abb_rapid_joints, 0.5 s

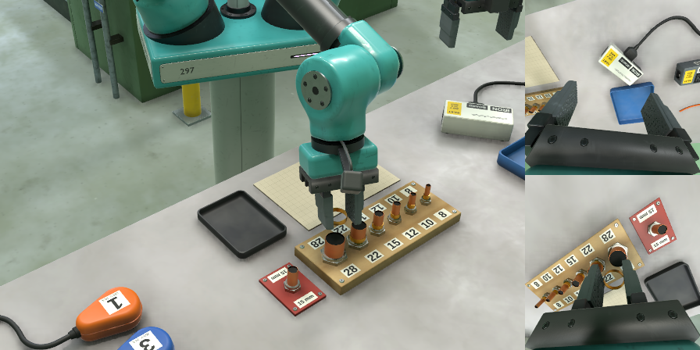R joints -17 64 54 -28 55 -151, 852 -68 84, 25 0 -97, 0 -100 0, 29. L joints -9 26 103 -24 57 23, 598 259 192, 0 0 -100, 0 100 0, 94. Camera 1524 -361 729, -76 21 -62, 26 97 0
T_ROB_R: MoveAbsJ [-16.7,64.4,54.3,-28.2,55.5,-150.7], vmax, fine, tool0;
T_ROB_R: g_MoveTo 29.3;
T_ROB_L: MoveAbsJ [-9.4,26.1,102.6,-23.8,57.0,23.5], vmax, fine, tool0;
T_ROB_L: g_MoveTo 94.0;

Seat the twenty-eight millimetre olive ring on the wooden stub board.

T_ROB_R: MoveAbsJ [-15.5,69.5,43.5,-26.8,59.9,-154.7], vmax, fine, tool0;
T_ROB_R: g_MoveTo 1.1;
T_ROB_L: MoveAbsJ [-9.3,26.1,102.5,-23.8,57.1,23.4], vmax, fine, tool0;
